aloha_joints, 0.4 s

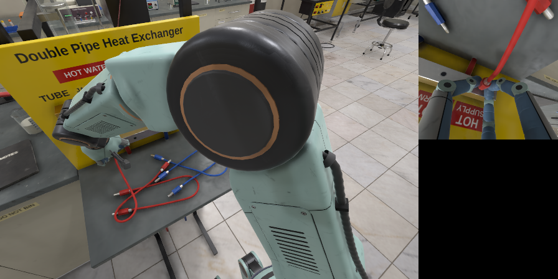R joints -31 16 99 -38 34 -26, 532 241 1010, 53 0 -85, 10 99 7, 6, tips 0 -22 145, 6 3 140, -4 4 143. Torso joints 214. Base. Head -31 46. Camera 42 169 1463, 59 -36 -72, -52 -86 0
[-0.538, 0.277, 1.723, -0.656, 0.589, -0.461, 0.05, 0.000, -0.022, 0.145, 0.006, 0.003, 0.140, -0.004, 0.004, 0.143, 0.214, 0.000, 0.000, 0.000, -0.545, 0.810]

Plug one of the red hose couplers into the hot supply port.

[-0.527, 0.297, 1.694, -0.645, 0.586, -0.486, 0.33, 0.000, 0.021, 0.113, -0.030, -0.017, 0.098, 0.033, -0.019, 0.091, 0.214, 0.000, 0.000, 0.000, -0.545, 0.810]
